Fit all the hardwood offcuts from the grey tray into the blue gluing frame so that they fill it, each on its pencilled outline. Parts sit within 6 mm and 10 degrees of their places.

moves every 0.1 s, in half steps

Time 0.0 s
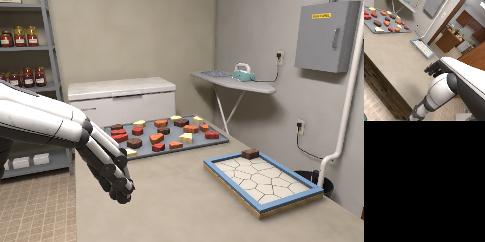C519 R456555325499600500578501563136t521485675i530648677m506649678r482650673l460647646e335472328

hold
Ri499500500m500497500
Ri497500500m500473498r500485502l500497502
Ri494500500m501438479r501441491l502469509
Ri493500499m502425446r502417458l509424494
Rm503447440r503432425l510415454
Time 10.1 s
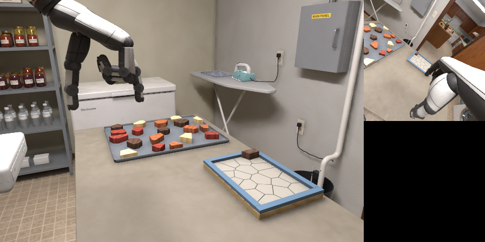C519 R461534390500600498589501545079t522497677i522633678m509561606r486557593l470555585e342447416

R531534586496480497500t500512500i500492499
R535536593495478496500t500512500i500488500
R536538599496476493500t500513500i500486500
R535538597497476495500t500512500i500486500
R536540599497476495500t500511500i500487500
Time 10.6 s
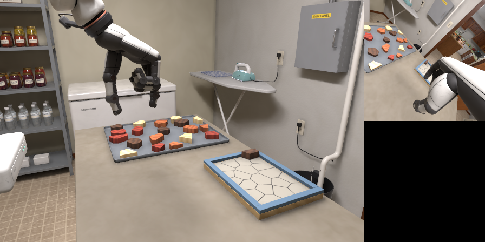C519 R470544416503600493578502563050t522516677i522614678m509561606r486557593l470555585e348447414

R538538598498478492500t500510500i500489500
R535538597498478492500t500510500i500496500
R535538597499478494500t500498500
R535538597499476494500t500507499i500490499m500500498r499501499l501500498
R535538597501476493500t500501500i500499500m500500499r499500500l501500500
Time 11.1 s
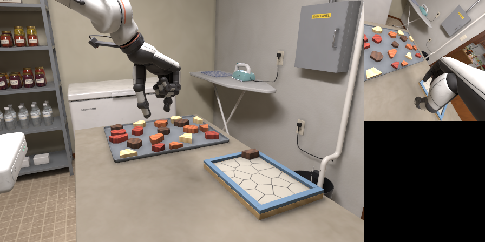C519 R480554440508599490564502577038t522524676i522605678m509561605r486557593l470555584e362449415

R534538595500478491500t500503500i500499500
R536538599500476491500t501514498i501489498m500501498r500500498l500501498
R536538599501476493500t500502500i499501500m500500501r500500501l500501500
R537538596501476493500i499504501r500500501l500500501
R536538594500478491500m500500502
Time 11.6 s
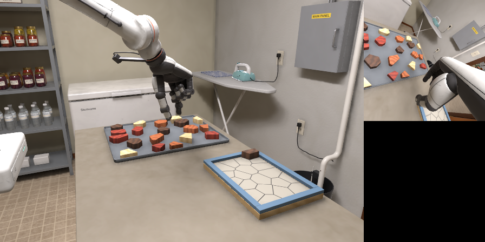C519 R491566468515598490543502590032t522530676i522604678m509561605r486557594l469556585e379454422

R537538596501478490500
R535538597502476492500
R536538594502476492500
R536536594502478492500
R536536594502478492500
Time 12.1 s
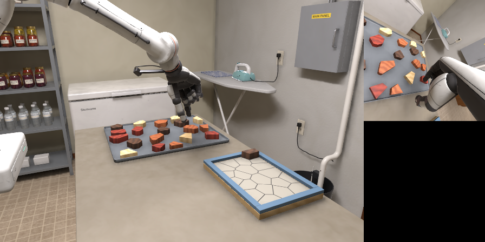C519 R502577495522597493523501597033t522529676i521605678m509562606r486557594l469556585e396465432

R536538594501476490500
R536538594501476490500
R536538594502476492500
R537538596502476492500
R538538593504478491500
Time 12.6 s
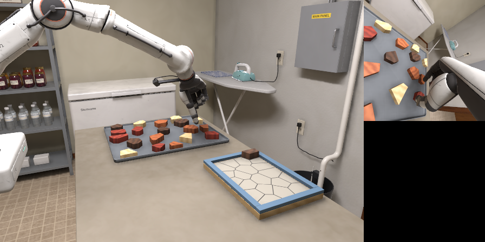C519 R512588521529596498501502600033t522529676i521605678m509562606r486557594l469556585e410484445

R537536592504478491500
R531532581505480493500
R528528567503482494500
R521518546503488494500
R513510527504492495500
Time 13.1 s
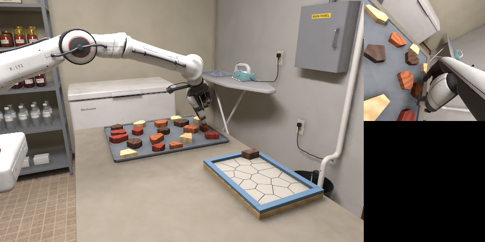C519 R520595540533594503486501599033t522529676i521605678m509562606r486557594l469556585e419508456

R507502512
hold
hold
hold
hold
hold
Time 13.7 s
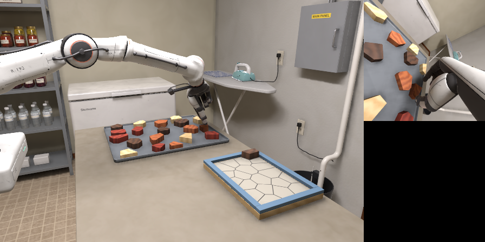C519 R520596541534594505485500599033t522529676i521605678m509562606r486557594l469556585e420511456

R498496496
R499496494
hold
R498498496
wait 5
R498500496
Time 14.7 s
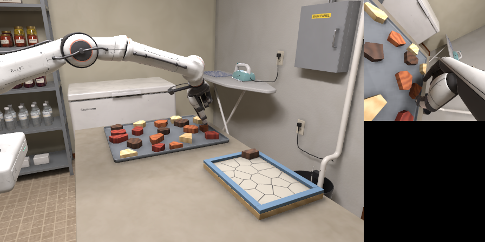C519 R520596541534594505485500599033t522529676i521605678m509562606r486557594l469556585e420511456

R500504496
R502506495
R501508493
R499508494
R498508496
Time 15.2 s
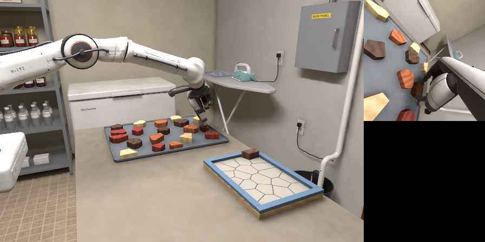C519 R521598540534594505485500599033t522529676i521605678m509562606r486557594l469556585e421512456

R499506498
R499506498
R499506498
R498508496
R498508496
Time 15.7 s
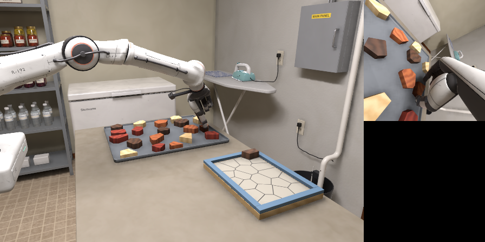C519 R521600540534594505485500599033t522529676i521605678m509562606r486557594l469556585e421513456

R498506496
R499506498
R499508498
R499508498
R498508496
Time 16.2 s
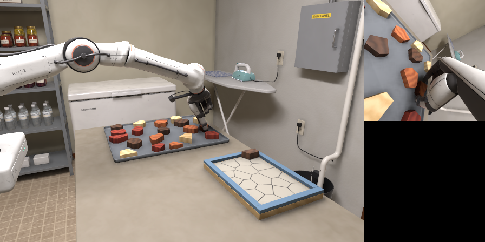C519 R521603540534594505485500599033t522529676i521605678m509562606r486557594l469556585e421514456

R496506497
R496508497
R499506498500500500500
R499506498
R499506498
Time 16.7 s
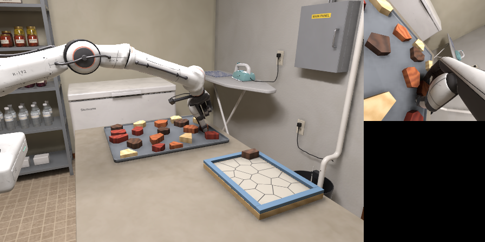C519 R521606540534594505485500599033t522529676i521605678m509562606r486557594l469556585e421516456

R499508498
R498498496
hold
hold
hold
R499498498
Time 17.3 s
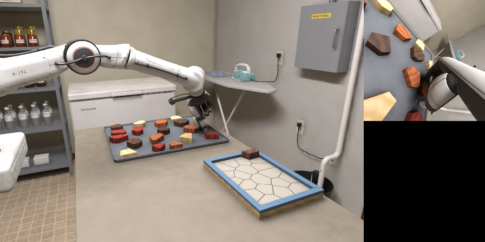C519 R521606540534594505485500599034t521528676i521605678m509562606r486557594l469556585e421516456

hold
R499496498
R499490498
R499484498
R498484496
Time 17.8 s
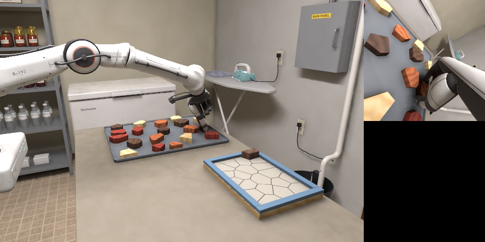C519 R521604540534594505485500599034t521528676i521605678m509562606r486557594l469556585e421515456

hold
hold
Rt500503500i500497500
Rt500505500i500495500
Ri500495500
Rt500504500i500495500
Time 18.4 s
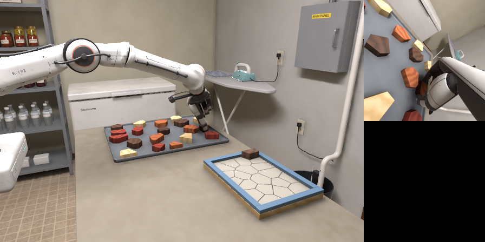C519 R521604540534594505485500599028t522532676i522602678m509562605r486557594l469556585e421515456

Rt500503500i500494500
Rt500503500i500494500
Rt499500500i500498499
Rt500504499i500495498m500500498r500501498l501500498
Rt500506499i500494499m500499495r500500496l501501496
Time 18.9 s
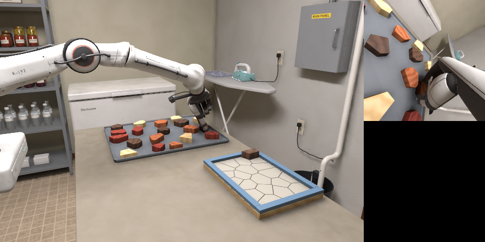C519 R521604540534594505485500599025t521533677i522598678m509562605r486557594l469556585e421515456

Rt501507499r500500496
Rm500500495r500500496l501501496
Rt501507499i501493499m500500495r500500496l501501497
Rr500501496l501501497
Rm500500496r500501496l500501497
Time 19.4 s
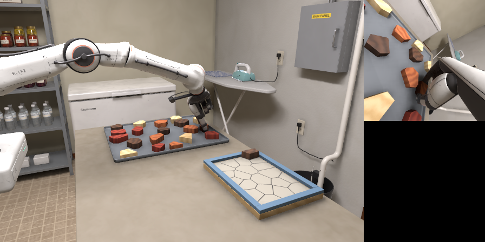C519 R521604540534594505485500599023t522535677i522597679m509561597r486557587l470557579e421515456

Ri500493498m500500496r500501496l500501497
R497498499
Rt500507499m500501497r500501497l500501497
hold
Rm500502498r499502498
hold
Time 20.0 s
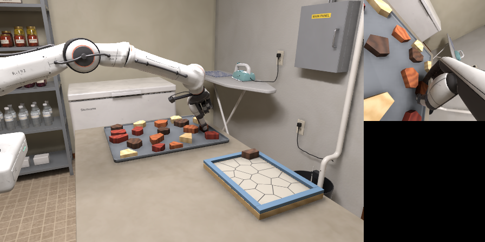C519 R521604540534594505485500599024t521534677i521597678m509563591r486560581l469559573e421515456

hold
R498488496
R498476496
R499466498
R498462496
R504456486500506500500
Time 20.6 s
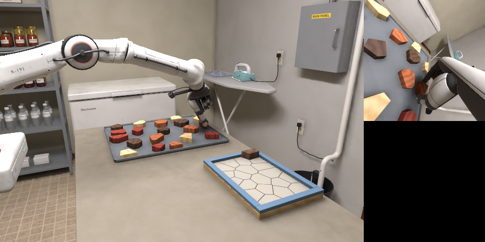C519 R521599540534594505485500599024t521534677i521597678m509563591r485560581l469559573e420511456

R510456472500514500500
R520462457500522500500
R525472445500528500500
R530482435500532500500
R534488429500536500500
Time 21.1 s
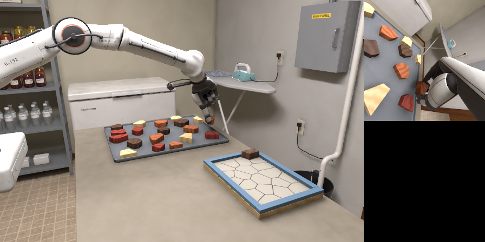C519 R527590528534594498507500600024t521534677i521597678m509563590r485560581l469559573e418500451

R535494426498538501500
R535496426497538499500
R535498426499538498500
R535496426499538498500
R536496428499536498500
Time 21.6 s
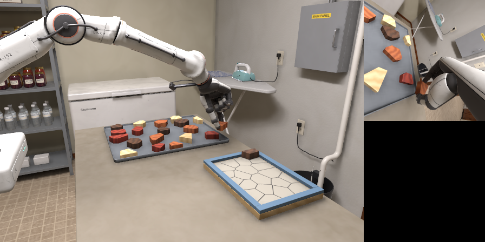C519 R535589509530594487538500592024t521534677i521597678m509563590r485560581l469559573e417493445

R536496425497538499500
R538498424497538499500
R539498426499538498500
R537498427497538499500
R536498428496538497500
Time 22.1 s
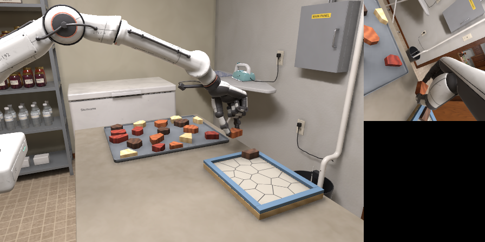C519 R547589487522595477571501571024t521534677i521597678m509563590r485560581l469559573e419494441

R536498425496538497500
R536500425497538499500
R539502426497538499500
R537504427496536497500
R531504437496532497500
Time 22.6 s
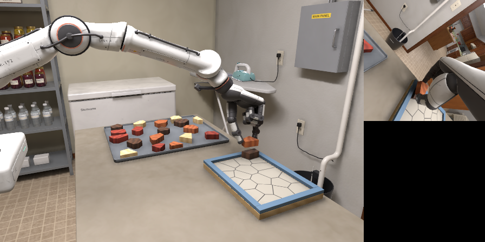C519 R556590466513595470591501542024t521534677i521597678m509563590r485560581l469559573e424501438

R526504447496526497500
R520502462497520499500
R512502473497514499500
hold
hold
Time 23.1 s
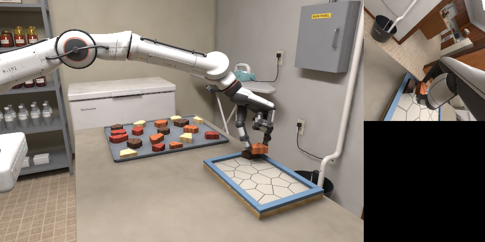C519 R561591457507594468597501526024t521534677i521597678m509563590r485560581l469559573e427509437

R498498501
hold
hold
hold
Rt499508498r500501500
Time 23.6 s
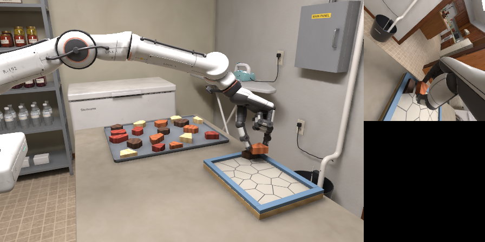C519 R561591457508594467596501526024t521534677i521597678m509563590r485560581l469559573e427509437

hold
hold
R498498501
hold
hold
hold
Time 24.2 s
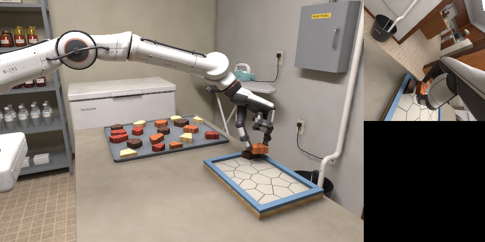C519 R561591457508594467596501526024t520535676i521597678m509563590r486560581l469559573e427509438

hold
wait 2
R497504495500502500500
R498510492501506497500
R497516495
R497516499
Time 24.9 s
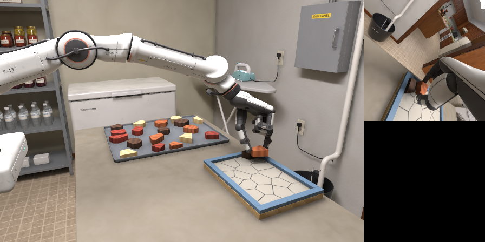C519 R561594457508594467597500524024t520535676i521597678m509563590r486560581l469559573e427509437

R498518501t501507499
R498518501
R498514501
R499510503
R499504503
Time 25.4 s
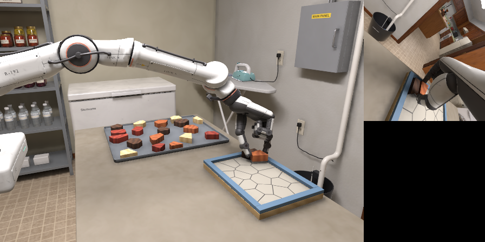C519 R562599457508594467597500524024t520535676i521597678m509563590r486560581l469559573e428512438

R498502501
hold
R497498499
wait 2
Rt501504500i501497500
Rt499500500i500499500
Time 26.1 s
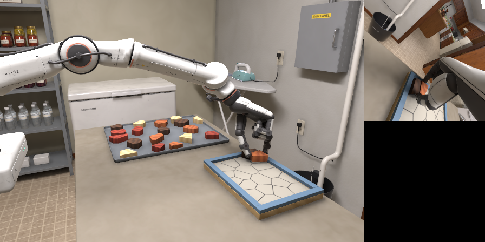C519 R561599458508594467597500524024t521535676i521597678m509563590r486560581l469559573e428513438

Rt500499500i500501500
Rt500498500i500501500
Rt500498500i500502500
Ri500502500
Ri500502500m500499502r500499502l500499502
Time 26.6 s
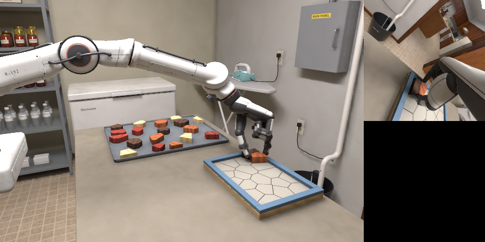C519 R561599457508594467597500524028t520532677i521600678m509563590r486560581l469559573e428513438

Rt501500500m500499508r500497504l501497504
Rm500500508r500496505l500499503
Rm500500509r500499508l501497505
Rm500500503r500500507l501497505
Rm500500503r500501505
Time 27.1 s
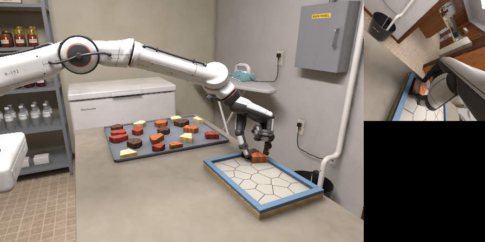C519 R561599457508594467597500524029t521532677i521601678m509562601r486557591l470554581e428513438

Rm500500503r500500503l501500503
R497494499r500500502
R497488499m500500503
R497482499l500501502
R497476499
R492476502501496502500t500501500i500498500
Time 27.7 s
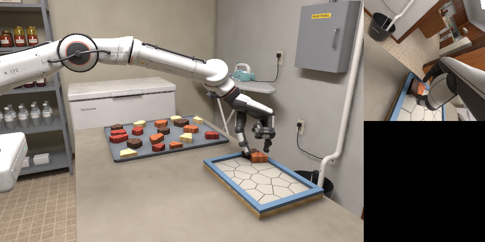C519 R561596457508594467597500524029t521532677i521601678m509562605r486557594l470555584e427511438

R480478509501490502500t501505499i501494499m500500498r500500498l500500499
R464482518503484501500t500502500i500497500m499500501r500500501l501500500
R448484526505478502500t500502500i500497500m499500501r500500501
R437490530505472502500t500505499i500495499m500500498r500501498l501501498
R429494532506468503500t501500500i500498500m500500501r499500500l500500501
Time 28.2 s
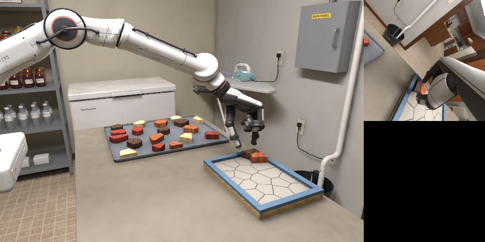C519 R551592463513595471591500541022t521536676i522596678m509562604r486557593l470556584e421494437

R423496534507466505500t500499500i499501500m500500501r500500501l500500501
R423496534507466505500t500498501
R424498533506466506500
R424500533507466508500
R426500532507468508500
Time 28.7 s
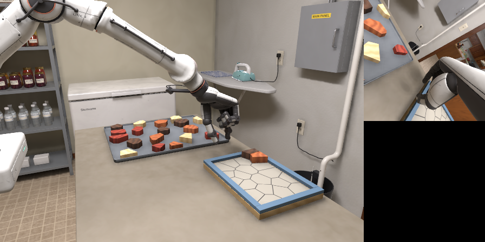C519 R533591472518596479576500565023t522535677i521597678m509561605r486557594l470556585e411479434

R423498534507466508500
R419498536508464510500
R416498535506464511500
R416500535505464509500
R416500535505464509500
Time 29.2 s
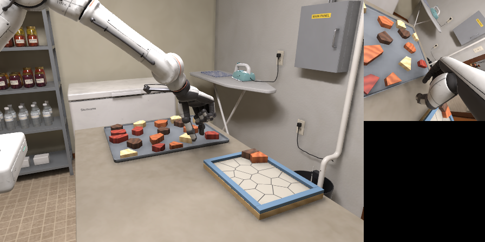C519 R509591483519598489548501588023t522535677i521597678m509561605r486557594l470556585e403471432

R414500534505462509500
R415498533503464510500
R414500534504464511500
R411500533503462510500
R410500531501464511500
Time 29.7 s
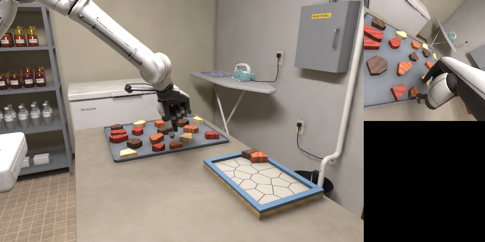C519 R486591493515599497515500599023t522535677i521597678m509561605r486557594l470556585e397466433

R408498532501464511500
R408500532501464511500
R406500532501462511500
R407500531499464510500
R406502532499462510500
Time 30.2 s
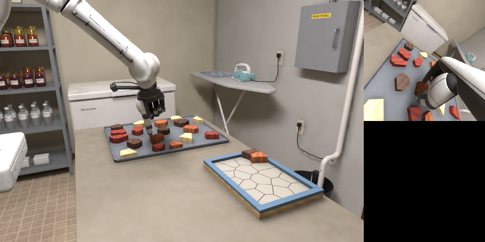C519 R461591502509600501481501598023t522535677i521597678m509561605r486557594l470556585e392463436

R406504532499462510500
R405510530499464510500
R406514529498466508500
R418516525498470508500
R433516519498476508500
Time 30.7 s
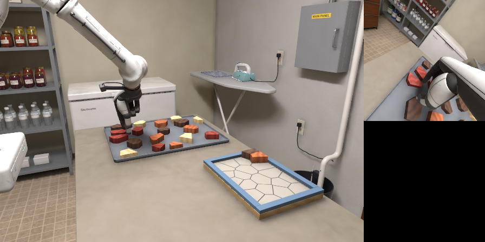C519 R436594510503600500451501587023t522535677i521597678m509561605r486557594l470556585e388463441

R452512513498482505500
R468508508500488504500
R486502503
hold
hold
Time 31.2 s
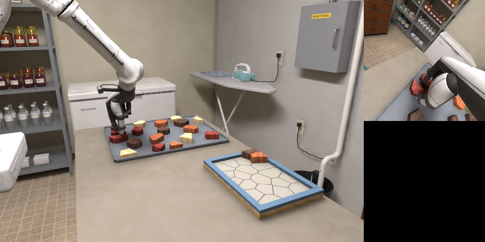C519 R429597512500600500443500582023t522535677i521597678m509561605r486557594l470556585e388463444

R499498498
hold
R499500498
R501504497
R501508497
R498516496
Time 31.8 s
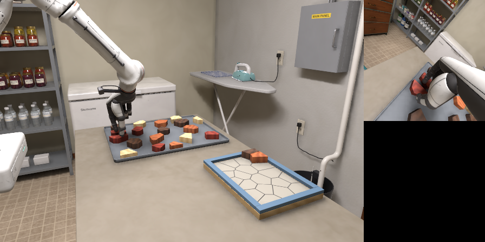C519 R429598512500600500443500582023t522535677i521597678m509561605r486557594l470556585e389464444

R498520496
R499520498500500500500
R499516498t500505500i500496500
R499510498t500506500i500495500
Ri500495500
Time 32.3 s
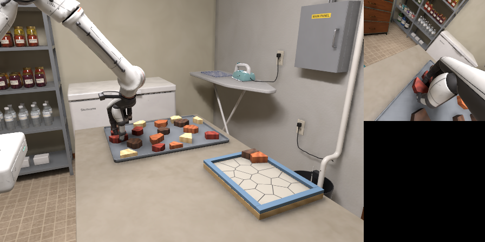C519 R429603512499600500443500582018t522539677i522595678m509561605r486557594l470556585e391466446

Rt500501500i500499500
Rt500504499i501495499m500500499r500500498l500500498
Rt500505498i501494498m500500495r500500496l501500496
Rt500506498i500493498r500500496
Rt500506499m500500495r500500496l501501496
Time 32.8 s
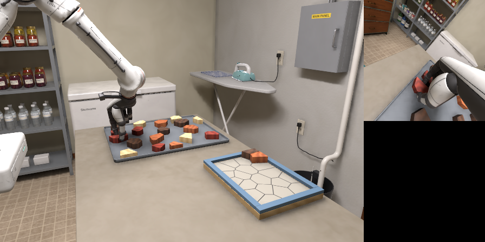C519 R429603512499600500443500582017t522540676i522593678m509562600r486557590l470556581e391466446

Rt500507499m500500496r500500496l500501496
Rm500500496r500500496
Rm500500496r500501496l500501497
R500498496m500500496l500501497
Rm500501497r499501497
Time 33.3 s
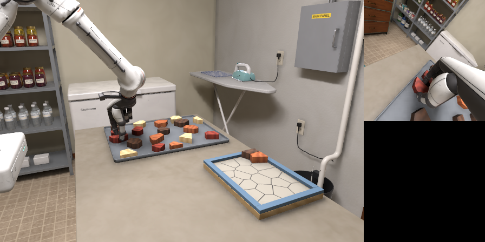C519 R429603512499600500443500582016t521540677i521593678m509562594r486558584l470558576e391466446

R498498496
Rm500501499r499502498
hold
hold
R499490498
R499482498
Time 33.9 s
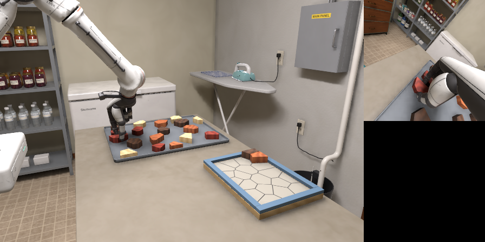C519 R429602512500600500443500582017t521540677i521593678m509563592r485560582l469558575e391466445

R498472496
R498464496
R510458492500504500500
R525458486498512501500
R543462479498520501500
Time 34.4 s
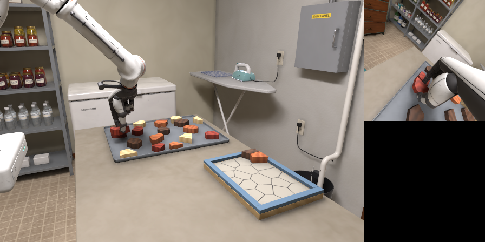C519 R433592510499600500448500586017t521540677i521593678m509563592r485560582l469558575e387462442

R557470471500526500500
R568480462500532500500
R575488458500536500500
R578494459500538500500
R579496456501538497500
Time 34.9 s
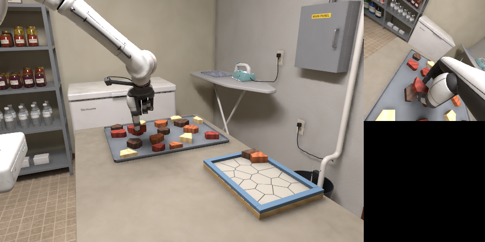C519 R453589500498600500478500598017t521540677i521593678m509563592r485560582l469558575e390462435

R578498455501538497500
R575498454499538498500
R576498456499538498500
R570498457500538496500
R569498455500540496500
